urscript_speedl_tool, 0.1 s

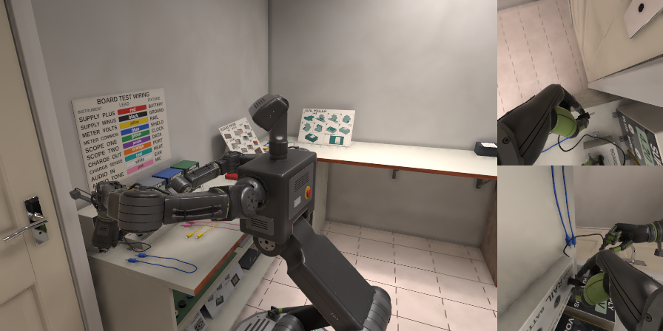R -425 605 1055, -74 67 10, -14 0 -99, 13, tips 15 27 124, 15 66 125, 7 44 72, -10 39 64, -21 39 59. L -483 563 909, -14 70 70, 19 -67 72, 1, tips 16 -35 124, 17 -57 126, 7 -45 62, -10 -43 56, -22 -42 51. Base. Camera 665, -1 32 95, 100 2 0

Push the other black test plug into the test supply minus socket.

speedl(in_tool([-0.093, -0.043, -0.091, 0.00, 0.00, 0.00]), a=5) # right
rq_move(221) # right
set_thumb([0.000, 0.000, 0.000]) # right
set_index([0.000, 0.000, 0.000]) # right
set_middle([0.000, 0.000, 0.000]) # right
set_ring([0.000, 0.000, 0.000]) # right
set_little([0.000, 0.000, 0.000]) # right
speedl(in_tool([0.039, 0.170, 0.082, 0.00, 0.00, 0.00]), a=5) # left
rq_move(255) # left
set_thumb([0.000, 0.000, 0.000]) # left
set_index([0.000, 0.000, 0.000]) # left
set_middle([0.000, 0.000, 0.000]) # left
set_ring([0.000, 0.000, 0.000]) # left
set_little([0.000, 0.000, 0.000]) # left
set_base([0.000, 0.000, 0.00])
